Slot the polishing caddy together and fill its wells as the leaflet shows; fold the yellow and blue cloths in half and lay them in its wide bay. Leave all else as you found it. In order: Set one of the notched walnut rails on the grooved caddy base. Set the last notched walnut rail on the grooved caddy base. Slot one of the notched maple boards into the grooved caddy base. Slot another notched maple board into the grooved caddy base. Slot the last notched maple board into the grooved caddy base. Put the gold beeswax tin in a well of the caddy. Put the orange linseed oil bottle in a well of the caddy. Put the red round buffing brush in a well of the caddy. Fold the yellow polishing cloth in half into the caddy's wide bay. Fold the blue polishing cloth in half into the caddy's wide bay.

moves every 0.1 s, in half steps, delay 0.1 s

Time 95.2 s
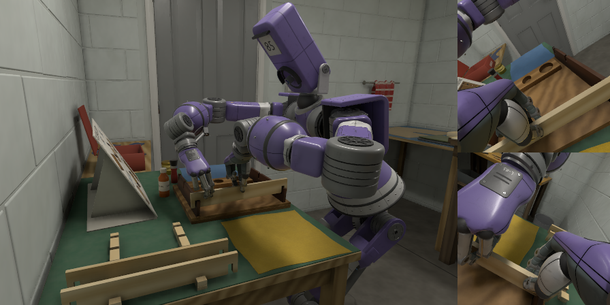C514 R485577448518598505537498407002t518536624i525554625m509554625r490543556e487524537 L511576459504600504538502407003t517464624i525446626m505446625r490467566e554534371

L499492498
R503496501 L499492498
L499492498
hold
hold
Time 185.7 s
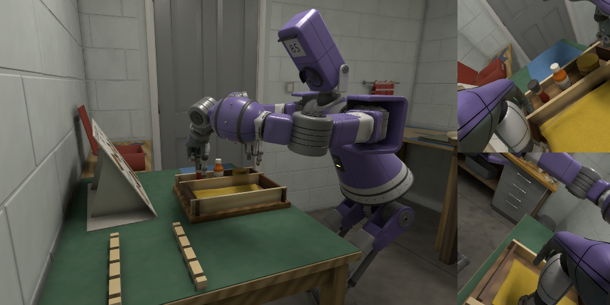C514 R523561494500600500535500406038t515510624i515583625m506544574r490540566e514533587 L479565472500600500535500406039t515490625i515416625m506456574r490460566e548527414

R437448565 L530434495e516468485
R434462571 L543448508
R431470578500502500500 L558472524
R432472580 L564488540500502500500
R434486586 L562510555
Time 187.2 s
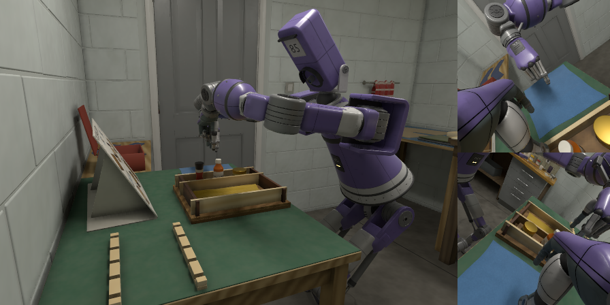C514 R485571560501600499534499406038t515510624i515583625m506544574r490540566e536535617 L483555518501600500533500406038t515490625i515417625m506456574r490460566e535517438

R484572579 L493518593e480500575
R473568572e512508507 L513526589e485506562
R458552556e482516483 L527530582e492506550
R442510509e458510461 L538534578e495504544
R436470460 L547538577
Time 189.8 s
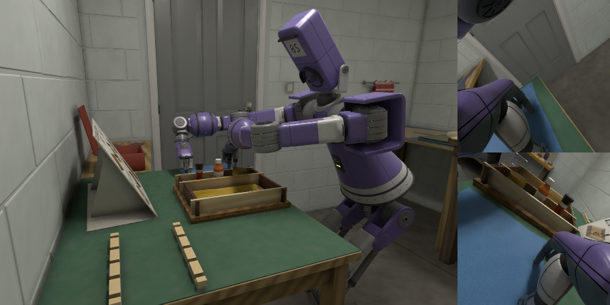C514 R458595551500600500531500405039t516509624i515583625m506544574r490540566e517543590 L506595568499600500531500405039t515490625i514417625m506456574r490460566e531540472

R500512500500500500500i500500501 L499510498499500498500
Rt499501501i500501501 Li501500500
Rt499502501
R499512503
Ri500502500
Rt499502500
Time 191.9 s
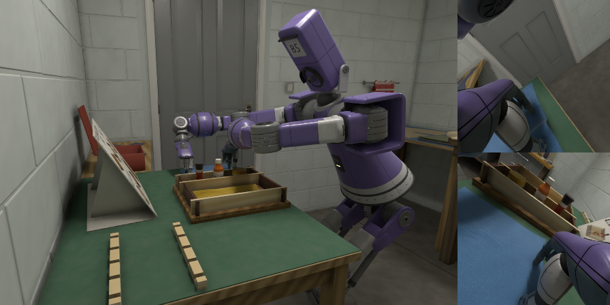C514 R457595551499600500530500405036t515512624i515583625m506544574r490540566e517544591 L506595568499600501531501405030t515483624i515419625m506456569r490460561e531540472

Rt500498500 Lt501500500i501504500
Ri500504500 Lm500500501r500500502
Lt501501500i501503500m500500502
Lt500501500m500500503r500500502
Lr500500502
Rt500503500i500497500 Lt500497500i500507500m500500502
Rt500509500i500491500 Lt501488498i502516498m500500499r500500499
Rt500507500i500493500m500500499r500500499 Lt502478495i503526495m500500497r500500497
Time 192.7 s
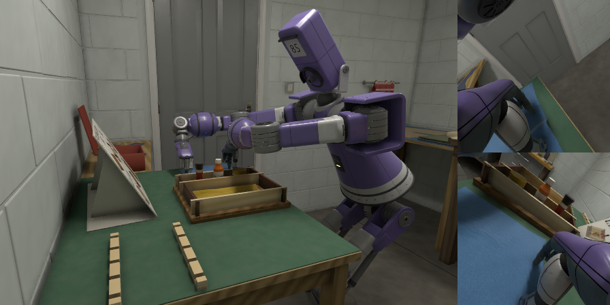C514 R458595551499600500531500405036t515512624i515582625m506544574r490540566e517544590 L506595568499600501531501405028t515482624i514420625m506456572r490459563e531540472

R499510503t501518498i501482498m500500497r500500497 Lt503473493i504531492
Rt502529494i503472494 L500508496t502479494i503526493m500500497r500500497
Rt502531493i503472493m500500497r500500497 Lt500491499i501511498m500500497r500499497
R502510496499500498500t502529493i502481495m500500497r500500497 L500504500500500500500t499500502i499501502m500500497
R501506497t501513497i500494499m500500497r500500497 L500506500t499503502i499498502m500500497r500499497
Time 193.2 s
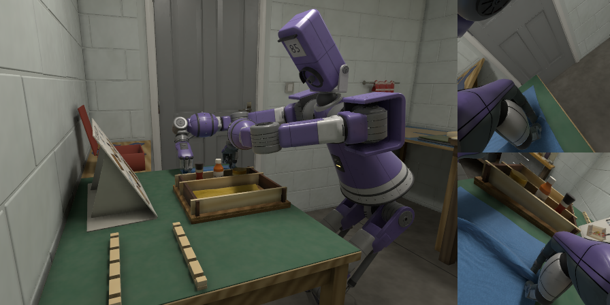C514 R458595551499600500531501405000t516538620i518553620m506544570r490540562e517544591 L507595568500600500531500405000t517460620i517445622m506456566r490459558e531541472

Rt500503501i499501502m500500497r500500497 L499510498t499503502m500500497
R499506498t500500501i499503502m500500497r500501497 Lt499504502i499496502m500499498r500499499
R499508498t500498502i499504503m500500497 L499508498t499505502i499495502m500499500r500499501
R500510500t499496502i499505502m500500497r500501498 Lt499506502i499494502m500500503r500500502
Ri499506502r500501499 Lt499506502i499494502m500501504r500501503
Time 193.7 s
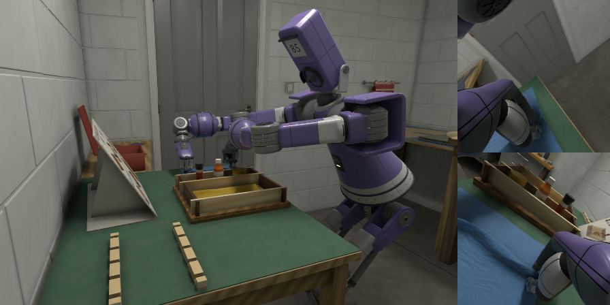C514 R458595551499600500530500405000t516538621i517554622m506544566r490541558e517544590 L507595567499600500531501405000t516461621i517445623m506455564r490457557e531541472

Rt499496502i499506502m500500501r500501501 Lm500501504r500501503
Rt499495502i499506502m500500503r500500502 Lt499507503i499493503m500500504r500501503
R498512501t499494502m500500504r500499503 L497510499r500501503
Ri499506502m500500504r500499503 Lm500500503r500501503
Rm500500503r500499503 Lt499506502i499494502
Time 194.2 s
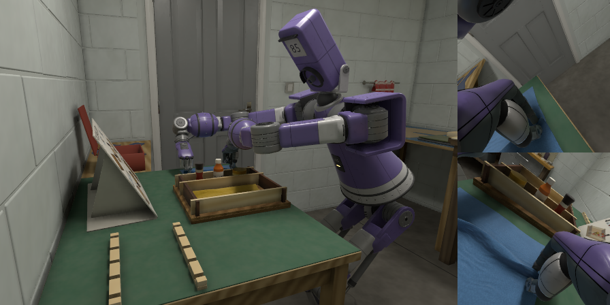C514 R458595551499600500530500405000t516538622i517556623m507544569r490541561e517544590 L507595568499600501531501405000t516461622i517445623m506456570r490459562e531541472

Rt499497501i499503501m500500503r500500503 Lt499502501i499498501m500500502r500500502
R498510501t501506499i501494499m500500501r500500501 L497510499t501493498i501506498m499500500r500500499
Rt501515495i502486495m500500498r500501498 Lt502484494i503515494m500500497r500500497
Rt502520492i503481492m500500497 L497508499t503478490i504520490
Rt502521491i504481491m500500497r500500497 L499508498m500500497r500500497
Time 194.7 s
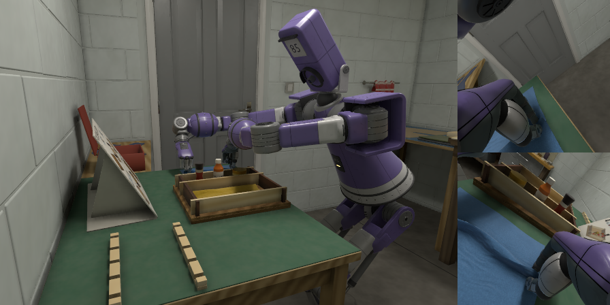C514 R457595551499600500530500405000t516539622i518554623m507544569r490541561e517544590 L506595568499600500531500405000t517460622i518445623m506456569r490460561e531540472

Rm500500497r500500497 Li503520490m500500497r500500497
Rt501521491m500500497 Lt502479491m500500497
Ri504481491m500500497r500501497 Li504521490m500500497r500499498
Rt503521491m500500497 Lm500500497r500499498
Rm500501498
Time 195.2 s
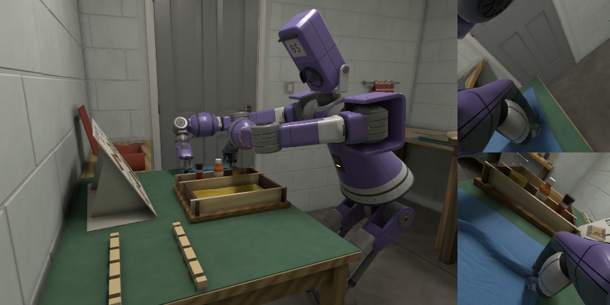C514 R458595551499600500530500405000t515540622i517553623m507544565r490542557e517544591 L507595568499600500531501405000t516459622i517445623m506456565r490459558e531540472

R497508499t503522491i504480491m500501498r500501499 L499506498m500499498r500499499
R497506499i504480490 L499504498e503516501
R499504498 L497502499i504522490r500499499e504520500
R499502498t503523490i504479489 L497500499e503516501
R497500499 L499498498t502478490
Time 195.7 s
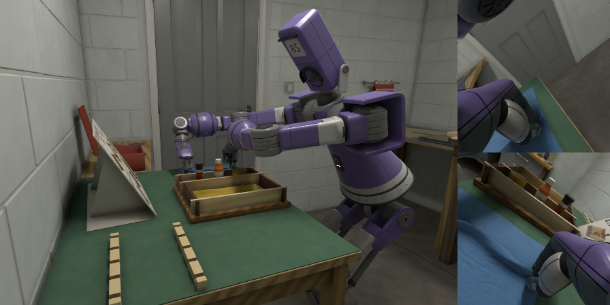C514 R458595551500600500530500405000t515540622i517553624m507545563r490543556e517544591 L506595568500600500531500405000t516460622i516446624m506455563r490457556e531543472

R499496498 L499494498i504522489
R500490500 L499488498
R500484500 L500482500
R500476500 L501476502
R500472500 L501474502t502477490
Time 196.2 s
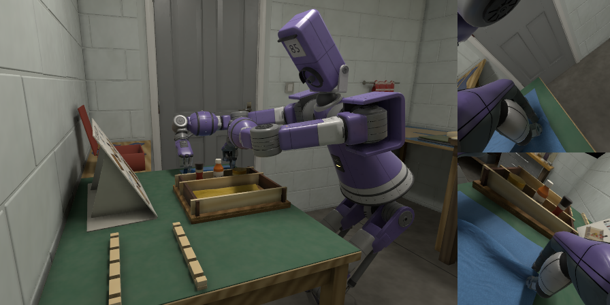C514 R458591551500600500531500405000t515540623i517553624m507545563r490543556e517542591 L506591567500600500531500405000t516460623i517446624m506455563r490457556e531542472

R500472500 L501472502e497476499
R500476500 L500476500e496472498
R500486500 L500488500i504523489
hold
L500500500t502477489
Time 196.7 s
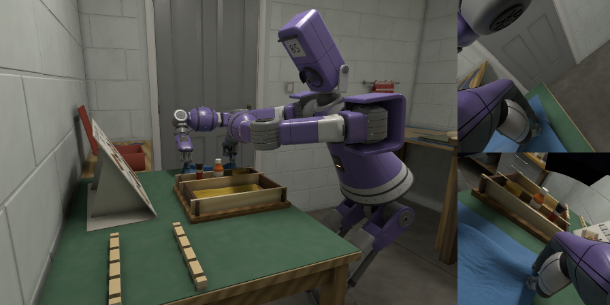C514 R458587551500600500531500405000t515540623i517553624m507545563r490543556e517541592 L506586567500600500531500405000t516459623i516445624m506455563r490457556e530537472

Li505524488
L499498498
R501486490 L499484491
R502466477500498500500 L501466480500498500500
R505438463 L504440466
R506420451500498500500 L506420453e496444453
R507408445 L507408448499498498500e500426448
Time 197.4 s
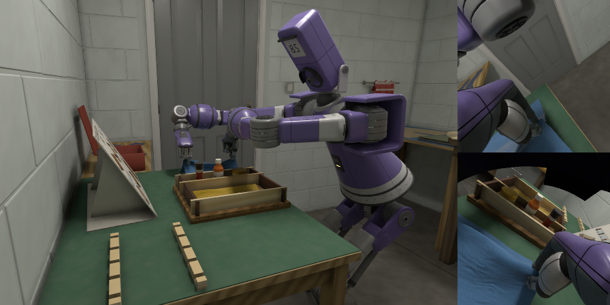C514 R458580546499600500531500405000t515540623i517553624m507545563r490543556e516538590 L507579563499600500532500405000t516459623i516446624m506455563r490457556e530534467

R507404441499498498500 L506404444e502440448
R507402441e483450463 L506402444e506454451
R507404441502498499500 L506404444500498500500e509458451
R507404441500498500500 L506404444e511454455
R509408437 L509408440499498498500
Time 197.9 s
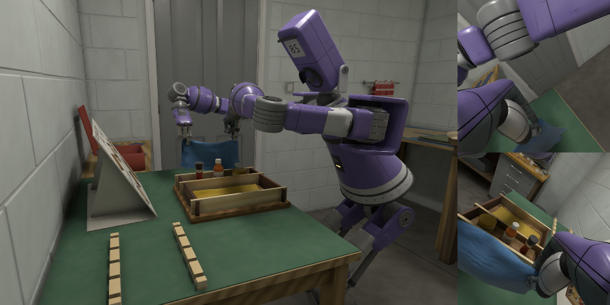C514 R460552530500600500533500406000t515540623i517553624m507545563r490543556e511523579 L509552547499600500534500406000t516459623i516446624m506455563r490457556e531516451

R513418432500498500500 L513420435
R518436424500496500500 L517434427499498498500
R522450417 L522450417e526478430
R528466411 L528466411e532490420
R531486411 L529484412e533504422
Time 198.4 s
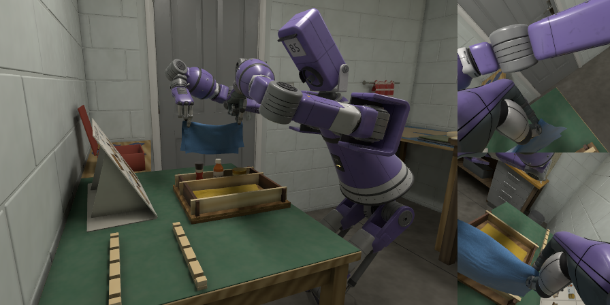C514 R465534510500600500535500406000t515540623i517553624m507545563r490543556e510514564 L513534527500600500535500406000t516459623i516446624m506455563r490457556e538510434

R530496414 L528496415e535512425
R530506414i504478489 L531506416e539518425
R531512418 L531514418e543522427
R523532435 L523532435
R515554457t503523490 L517552456
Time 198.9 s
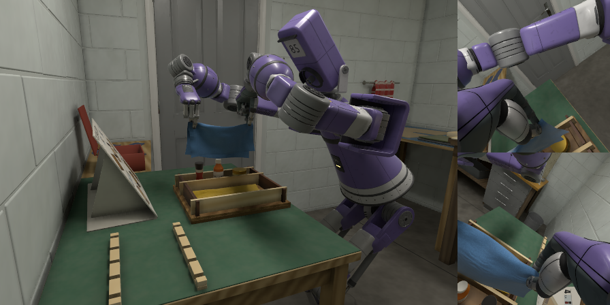C514 R473534487500600500535500406000t515540623i517553624m507545563r490543556e509516555 L521534505499600500535500406000t516459623i516446624m506455563r490457556e548515415

R508564478e496532512 L508564478
R502568492 L502568492
R501568497 L501568497
R502570499t504523489 L502570499
R499562503 L500564500
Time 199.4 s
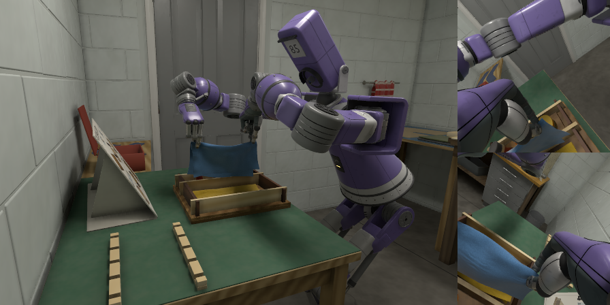C514 R475552483500600500535500406000t515541623i517554624m507545563r490543556e508526558 L523551501500600500535500406000t516459623i516446624m506455563r490457556e551526410

R499560506 L499560506
R499556503 L499556503e505524497
R501552494 L502552496
R508544478 L508544478
R514538462 L514538462
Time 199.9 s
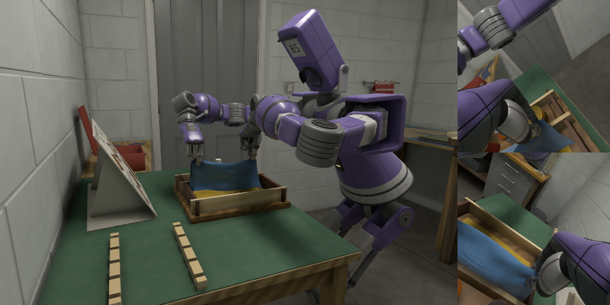C514 R475566483500600500535500406000t515541623i517554624m507545563r490543556e508532560 L523565501500600500535500406000t516459623i516446624m506455563r490457556e553532409

R516534454 L516534454
R517532453 L517532453
R518534455 L517534453
R517532453 L517534453
R517532453e503510465 L517534453
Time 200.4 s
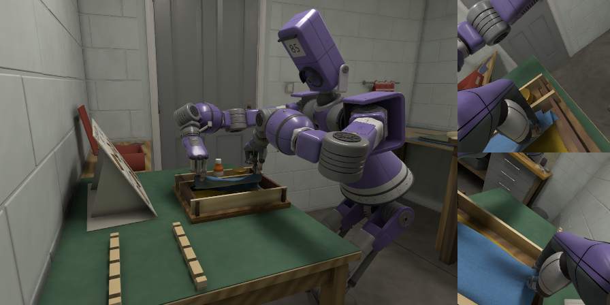C514 R479575472500600500535500406000t515541623i517554624m507545563r490543556e509537552 L527575490500600500535500406000t516459623i516446624m506455563r490457556e564538400

R517532456e504506469 L517532456
R514530460 L514530460
R512524466 L512524466
R508516478 L509514480
L503504493
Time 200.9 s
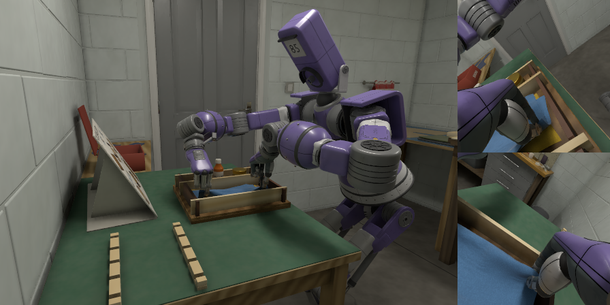C514 R483584460500600500535500406000t515541623i517554624m507545563r490543556e510540543 L532584478500600500535500406000t516459623i516446624m506455563r490457556e578541393

hold
hold
L500500500499500498500
L499502498490500495500
L501504497477500491500
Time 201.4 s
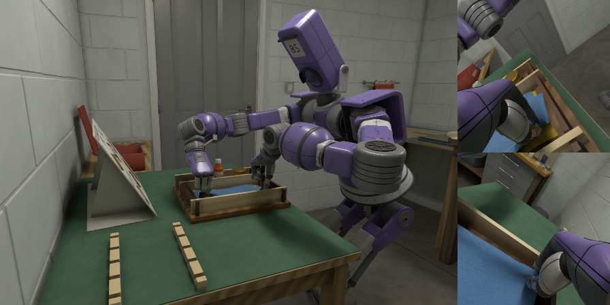C514 R483584460500600500535500406000t515541623i517554624m507545563r490543556e510541543 L532584477501600499535498406000t516459623i516446624m506455563r490457556e577540393

L501504497472500490500e450482523
L501504497470500491500
L500506496470500491500
L501506497469500489500
L501506497472500490500
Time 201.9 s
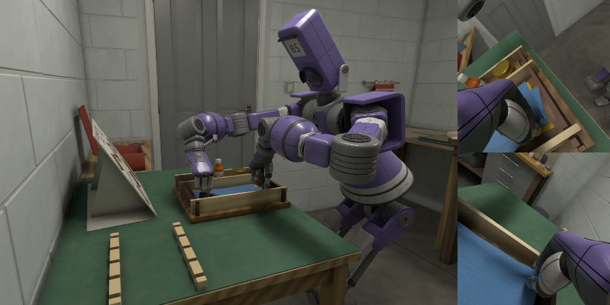C514 R483584460500600500535500406000t515541623i517554624m507545563r490543556e511540543 L532585475510596473533471410000t516459623i516446624m506455563r490457556e563537400

L501506497473500491500
L501506494484500494500
L501504494493500497500
L501502494
hold
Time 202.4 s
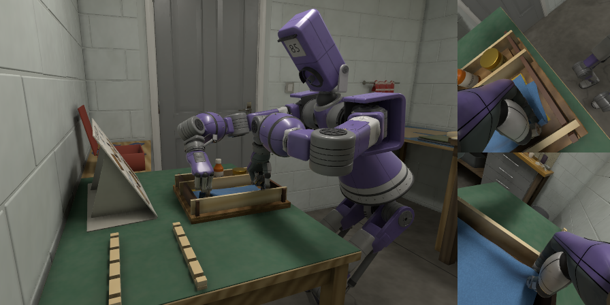C514 R483584460500600500535500406000t515541623i517554624m507545563r490543556e511540543 L533586474516590459531456416000t516459623i516446624m506455563r490457556e558535404

hold
hold
R498482508 L498480508509500503500
R495464515 L496460519519500507500
R492448522 L493444526524500508500
